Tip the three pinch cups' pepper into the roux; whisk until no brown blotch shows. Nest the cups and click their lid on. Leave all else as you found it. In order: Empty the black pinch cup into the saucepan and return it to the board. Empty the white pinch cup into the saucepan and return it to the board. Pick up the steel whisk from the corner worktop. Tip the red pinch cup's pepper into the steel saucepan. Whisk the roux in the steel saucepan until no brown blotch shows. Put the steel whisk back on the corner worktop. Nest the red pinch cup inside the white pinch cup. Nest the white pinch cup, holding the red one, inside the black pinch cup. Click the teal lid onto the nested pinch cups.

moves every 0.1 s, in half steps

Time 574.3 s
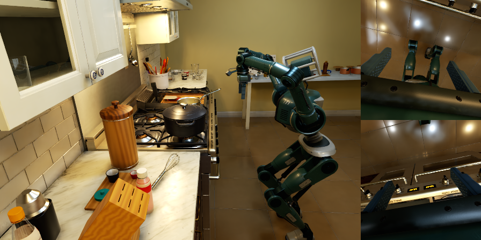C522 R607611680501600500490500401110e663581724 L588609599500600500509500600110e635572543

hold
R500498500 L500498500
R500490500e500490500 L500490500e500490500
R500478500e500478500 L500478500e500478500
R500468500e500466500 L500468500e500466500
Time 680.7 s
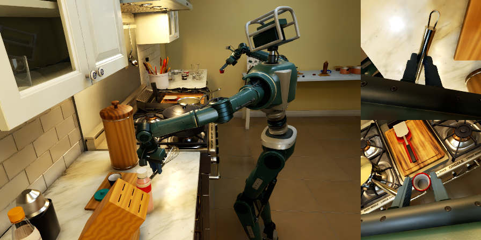C522 R574590711435571528539500592036e679580695 L470651471512597523410500544016e536582467

L502556502
L500534502
L500518500
L500506500
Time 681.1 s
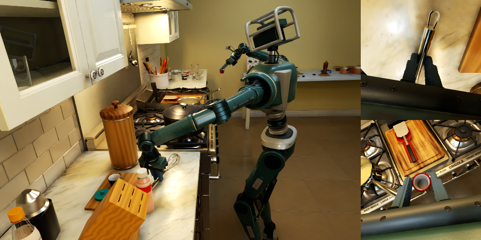C522 R574591711435571528539500592036e679580695 L470660472511597523410500544016e534583469

hold
hold
hold
L500498500
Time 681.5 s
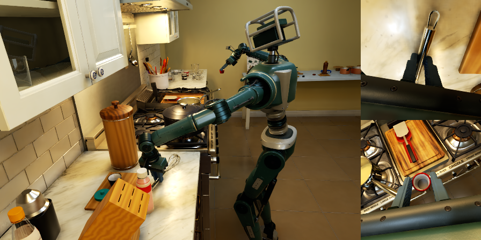C522 R574591711435571528539500592036e679580695 L470660471511597523410500544016e534583469

hold
L500498500500500500518
hold
hold
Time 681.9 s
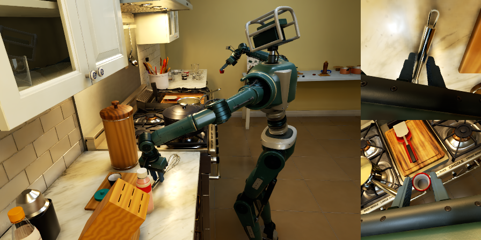C522 R574591711435571528539500592036e679580695 L470660472511597523410500544028e534583469

hold
hold
hold
L500492500
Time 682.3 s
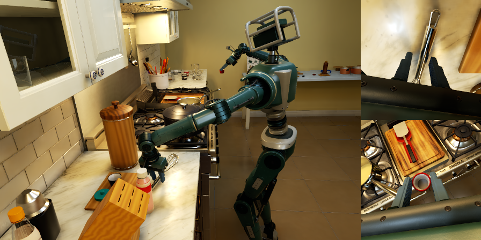C522 R574591711435571528539500592036e679580695 L470660472511597523410500544034e534583469

L500478498
L500460500
L500442504
L500432524502500500504
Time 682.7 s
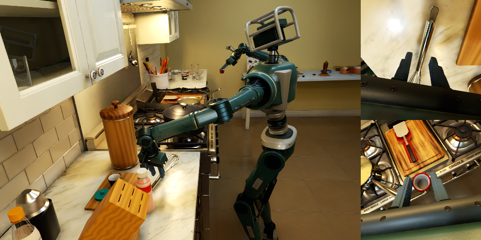C522 R574591711435571528539500592036e679580695 L470652472511597523410500544034e536582467

L504428552506498501500
L504432576508498501504
L503432590508498501500
L502436596508498499504
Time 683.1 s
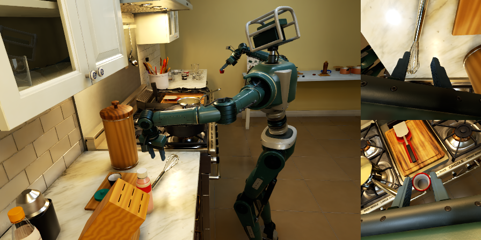C522 R574591711435571528539500592036e679580695 L471638486510595528410497543041e540581464

L502436594508498499500
L504436596510500499503
L506436594508500499500
L510436594508500499504
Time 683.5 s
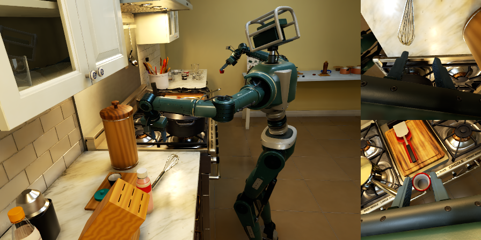C522 R574591711435571528539500592036e679580695 L472624505510594533409495542048e538579466

L514434591506500498500
L518434591506500498504
L522436591506500498500e482476520
L525436588506502498504e482468522
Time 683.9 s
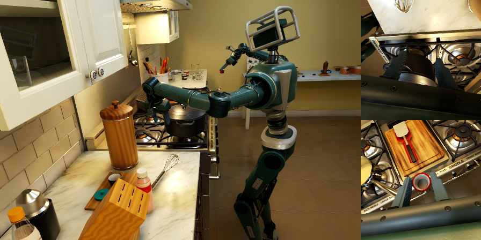C522 R574591711435571528539500592036e679580695 L475611524511592537409495541056e534576470

L529432588e480470524
L533434586502502498504e480472526
L537438583
L541436585502502498505
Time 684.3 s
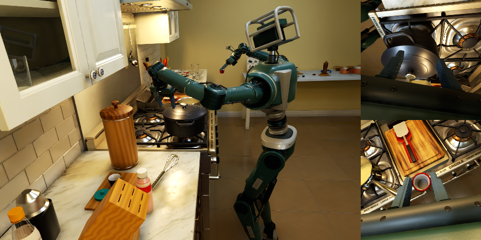C522 R574591711435571528539500592036e679580695 L482597542513592538410495543064e530569475

L547438582500502496500
L551438578498502498505
L556440576498502498500
L562444575496502498505e487454539
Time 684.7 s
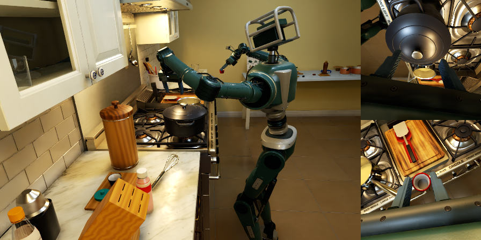C522 R574591711435571528539500592036e679580695 L492584558515592536410497544074e526562482

L564448573494502499500e491450541
L570450570492500501500
L576456564488500503500
L571468558486500505500
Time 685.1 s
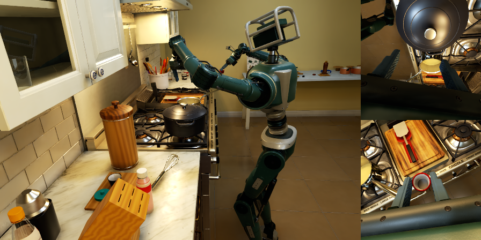C522 R574591711435571528539500592036e679580695 L507574573514594530410500544079e524552492

L552484548488500505500
L533496531492500505500
L513500513496500502500
hold
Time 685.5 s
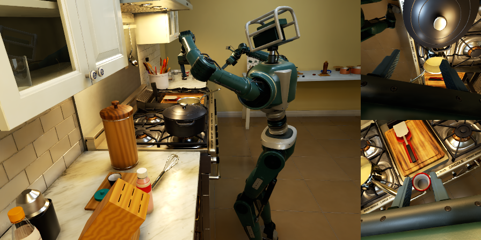C522 R574591711435571528539500592036e679580695 L515572580511597523410500544079e523547498

hold
hold
hold
hold
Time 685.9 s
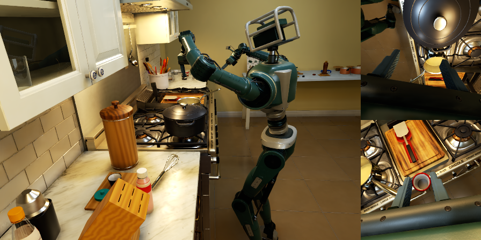C522 R574591711435571528539500592036e679580695 L515572579511597523410500544079e523547498

B500502502
B499506505
B499510508
B499514511
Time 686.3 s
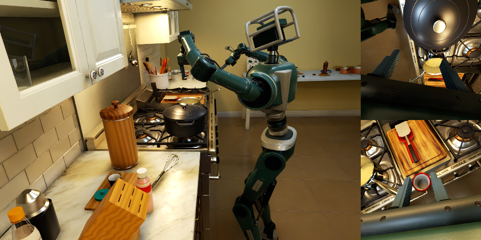C522 R572591708435571527538500593036e677580693 L514572576511597523410500543079e523547495

B498518515
B497521518
B497524521
B497528523
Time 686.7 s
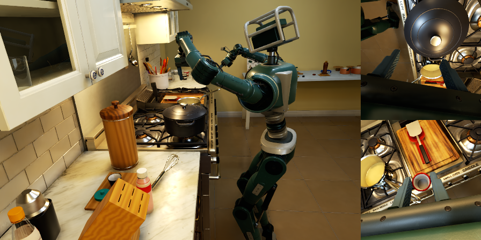C522 R562591698433571524533500594036e667580688 L510572563510597524408500538079e524547483

B497531526
B496533527
B495536530
L502500500 B495537531
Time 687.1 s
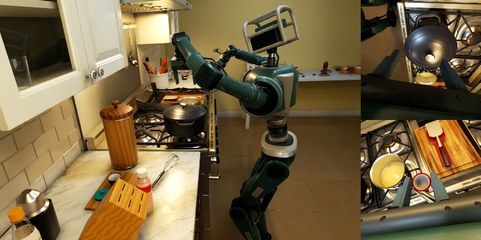C522 R546591679432571518526500597036e653580678 L506572541508597525405500531079e526547462

B495538532
B495539533
B495540534
B495541534
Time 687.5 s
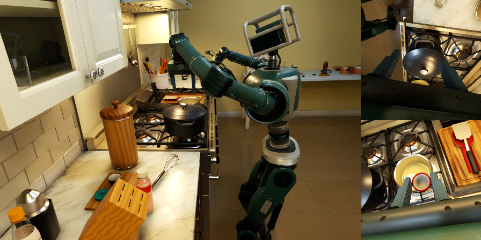C522 R530591656430571512516500599036e636580665 L503572515505597525402500522079e530547438

B495540534
B495540533
B495538532
B496536531
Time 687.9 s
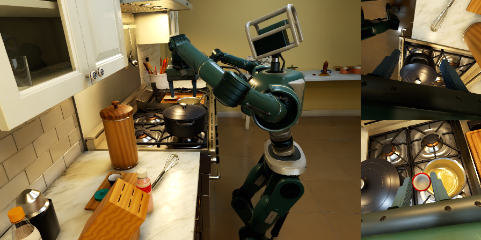C522 R516591631430571505507499600036e621580650 L503572488503597526401500512079e537547414

B496534530
B496533528
B496530525
B497527522
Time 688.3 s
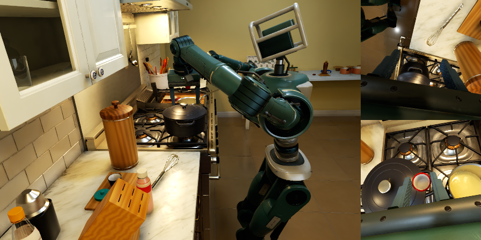C522 R506591609429571499499499600036e609580637 L504572465501597526400500504079e545547394

B497524520
R500500502498500500500 B498520517
R500500500 B498516514
B499512510
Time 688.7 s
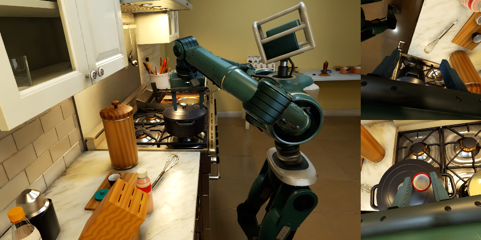C522 R501590595429571495494500600036e602580628 L507572451499597526400500499079e551547382

B499509507
hold
B500502502
B502504504
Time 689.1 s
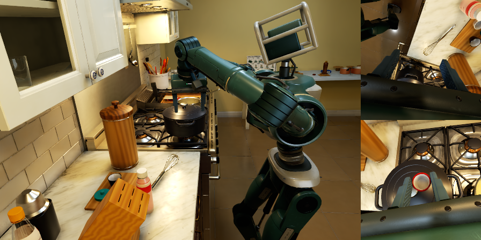C522 R500591591429571494492500600036e600580625 L507572447499597526400500498079e552547379

B503508508
B505513511
B507518515
B508522519
